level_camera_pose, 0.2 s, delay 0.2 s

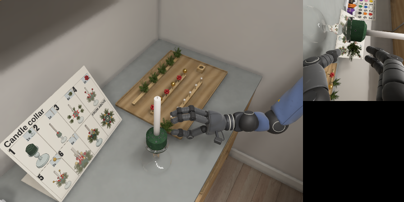R 90 742 573, -100 5 -2, -5 -100 -4, 71, tips 0 -48 176, 15 46 178, -15 46 178. Base. Camera 898, 0 73 68, 100 0 0
R522685393400505498495400496071t500500500i500500500m500500500 B500500500

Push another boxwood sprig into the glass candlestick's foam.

R541679398400505498495400495072t500499500m500501500
